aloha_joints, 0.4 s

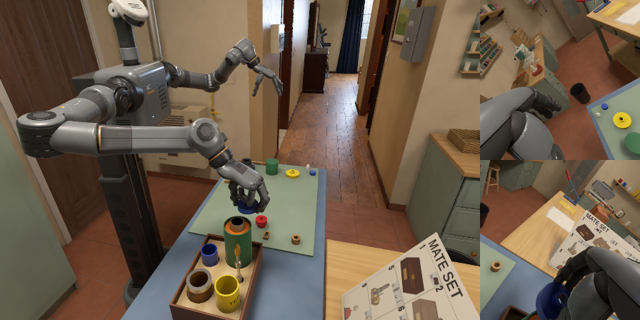R joints -9 90 -3 119 53 -54 57, 535 -449 240, 3 0 -100, 96 -29 3, 48, tips 16 10 124, 26 74 125, 6 74 124, -13 42 57. L joints 42 60 -21 124 53 -97 51, 567 215 376, 0 0 -100, -100 0 0, 96, tips 17 13 122, 29 -106 123, 6 -107 125, -18 -107 121. Torso joints 801. Base. Camera 589 -1009 663, -12 88 -46, 99 11 -4
[0.730, 1.043, -0.369, 2.172, 0.930, -1.684, 0.894, 1.00, 0.017, 0.013, 0.122, 0.029, -0.106, 0.123, 0.006, -0.107, 0.125, -0.018, -0.107, 0.121, -0.159, 1.574, -0.045, 2.073, 0.925, -0.946, 0.991, 0.50, 0.016, 0.010, 0.124, 0.026, 0.074, 0.125, 0.006, 0.074, 0.124, -0.013, 0.042, 0.057, 0.801, 0.000, 0.000, 0.000]

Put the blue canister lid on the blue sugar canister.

[0.733, 1.042, -0.370, 2.169, 0.930, -1.685, 0.893, 1.00, 0.017, 0.013, 0.122, 0.029, -0.106, 0.123, 0.006, -0.107, 0.125, -0.018, -0.107, 0.121, -0.433, 1.463, 0.246, 2.274, 0.733, -1.416, 1.517, 0.34, 0.018, 0.033, 0.121, 0.025, 0.063, 0.122, 0.006, 0.064, 0.121, -0.013, 0.041, 0.057, 0.800, 0.000, 0.000, 0.000]
